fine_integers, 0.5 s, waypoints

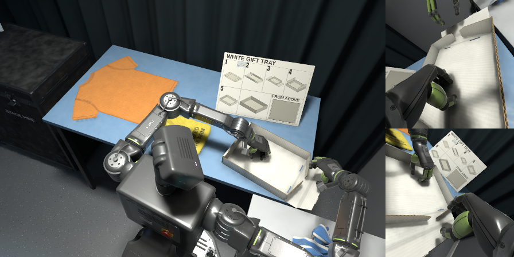R 424 -440 895, 17 12 -98, 77 60 21, 52, tips 15 13 125, 21 80 125, 4 80 125, -12 81 122, -28 82 109. L 444 -198 817, 1 0 -100, -46 89 -1, 30, tips 15 -24 123, 21 -69 125, 4 -70 125, -12 -72 121, -28 -74 110. Base. Camera -324 -269 1892, 56 29 -78, 48 -88 1
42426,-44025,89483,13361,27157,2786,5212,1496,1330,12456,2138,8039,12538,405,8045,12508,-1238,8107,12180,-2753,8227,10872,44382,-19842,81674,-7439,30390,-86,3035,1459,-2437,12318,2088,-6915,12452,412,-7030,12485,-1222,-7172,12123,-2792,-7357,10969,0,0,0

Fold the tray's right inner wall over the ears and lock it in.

41594,-45844,89283,10161,29822,4096,5193,1506,1365,12450,2136,8058,12539,408,8052,12504,-1235,8126,12182,-2747,8246,10869,44382,-19842,80274,-7421,30409,8,1535,1550,-2801,12326,2140,-6883,12464,360,-6959,12489,-1224,-7154,12118,-2801,-7351,10972,-5,-3,-2
